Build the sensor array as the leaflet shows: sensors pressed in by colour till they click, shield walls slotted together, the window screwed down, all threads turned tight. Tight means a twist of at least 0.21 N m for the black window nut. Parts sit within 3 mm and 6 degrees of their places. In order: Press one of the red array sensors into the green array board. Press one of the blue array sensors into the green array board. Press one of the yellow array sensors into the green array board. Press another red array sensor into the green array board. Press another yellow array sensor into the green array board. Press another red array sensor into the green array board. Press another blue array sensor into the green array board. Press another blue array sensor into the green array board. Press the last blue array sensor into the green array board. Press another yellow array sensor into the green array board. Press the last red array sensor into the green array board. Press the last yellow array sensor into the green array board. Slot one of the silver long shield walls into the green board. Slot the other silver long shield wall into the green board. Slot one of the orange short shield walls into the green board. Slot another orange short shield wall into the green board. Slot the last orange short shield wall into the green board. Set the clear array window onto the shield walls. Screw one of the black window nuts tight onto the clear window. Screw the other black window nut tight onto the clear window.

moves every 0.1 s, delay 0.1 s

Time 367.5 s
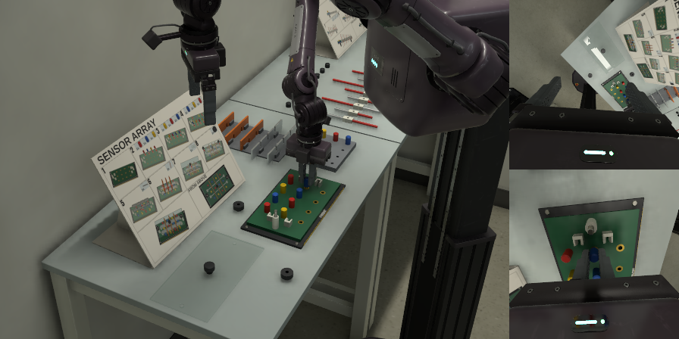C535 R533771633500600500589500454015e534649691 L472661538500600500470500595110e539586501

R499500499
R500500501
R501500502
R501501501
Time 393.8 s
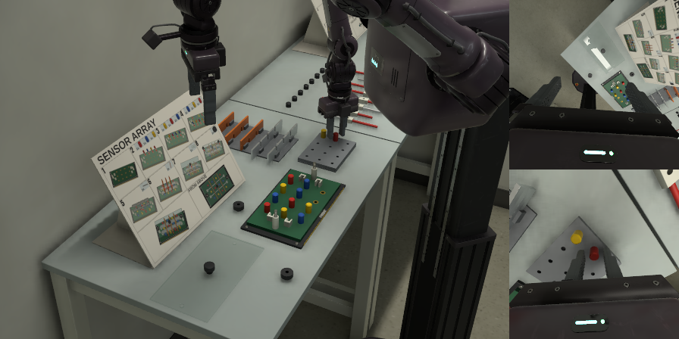C535 R558773695500600500591500542031e540630695 L472661539500600500470500595110e539586501

hold
hold
R501500500500500500470
hold
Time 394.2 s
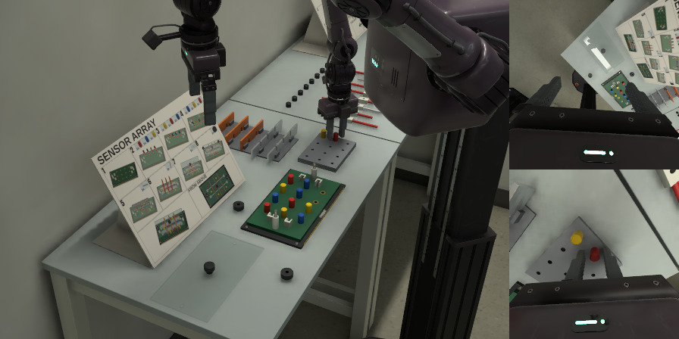C535 R558773695500600500591500542031e540630695 L472661538500600500470500595110e539586501

R501499499
hold
hold
hold
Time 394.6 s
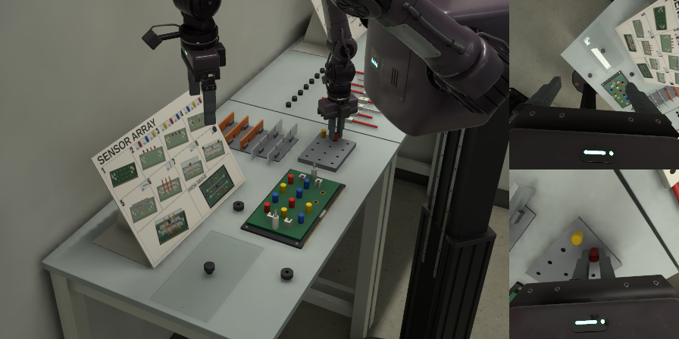C535 R558773695500600500591500542015e540630695 L472661538500600500470500595110e539586501

hold
R502493499
R501486499
R501474498
R500466494500502500500
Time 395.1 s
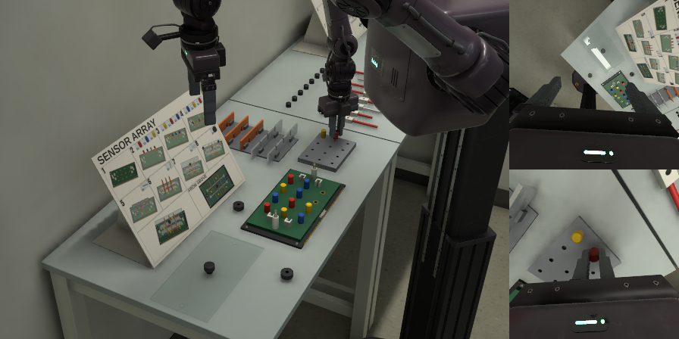C535 R558769695500600500591500542015e541623694 L472661538500600500470500595110e539586501

R496469478500507500500
R492479461500512500500
R489489453500515500500
R488496451500516500500
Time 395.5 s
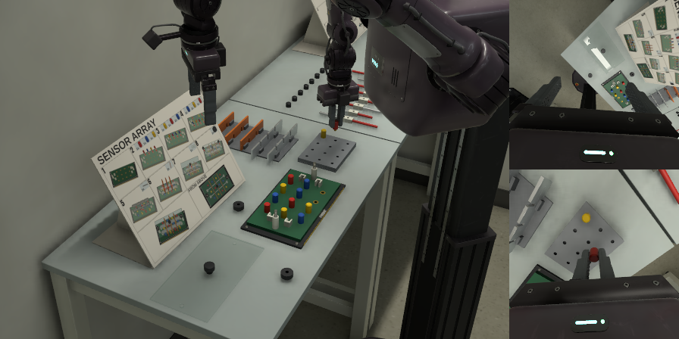C535 R555757683500600500595500530015e542614692 L472661538500600500470500595110e539586501

R487500450500517500500
R488500449500517500500
R488500449500517500500
R488499449500516501500
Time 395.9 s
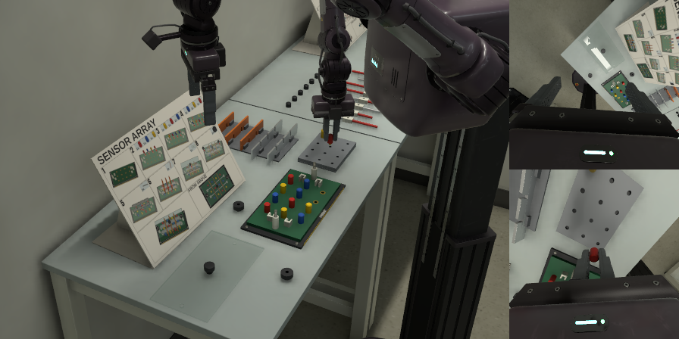C535 R549757661500600500600500504015e542619694 L472661538500600500470500595110e539586501

R488499449500516501500
R488500450500517500500
R488500450500517500500
R488500449500517500500
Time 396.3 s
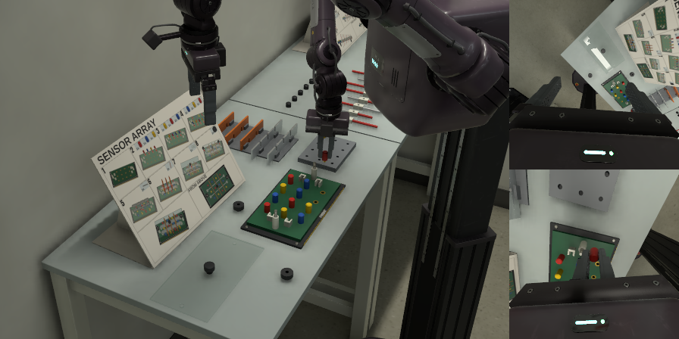C535 R544757642500600500598500482015e540630694 L472661538500600500470500595110e539586501

R488504450500516500500
R489511455500515500500e477555479
R493521469500511500500e481543479
R497528484500506500500
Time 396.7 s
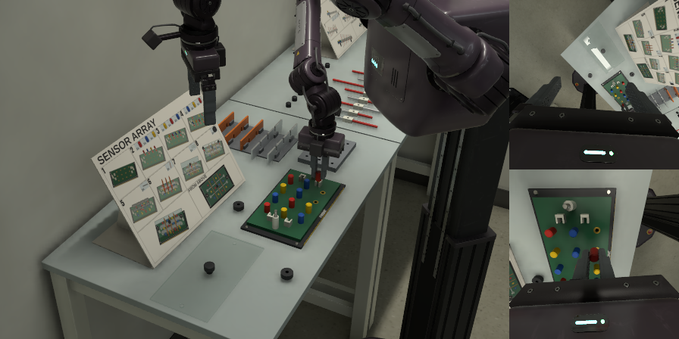C535 R538761618499600500590500457015e530656687 L472661538500600500470500595110e539586501

R501522494
R503512499
R503504501500500500500
hold
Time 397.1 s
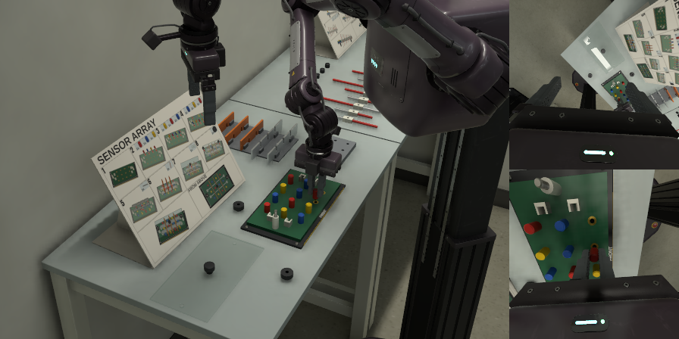C535 R538769616500600500589500454015e529661685 L472661538500600500470500595110e539586501

hold
hold
R500503499
R501506499
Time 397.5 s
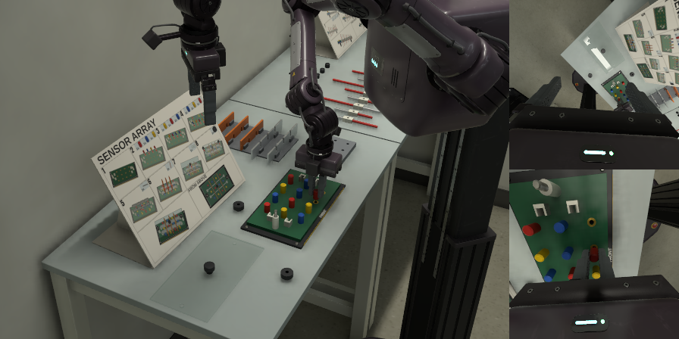C535 R538769616500600500589500454015e529661684 L472661538500600500470500595110e539586501

R503504499
R503501499
R501501499
R499502499
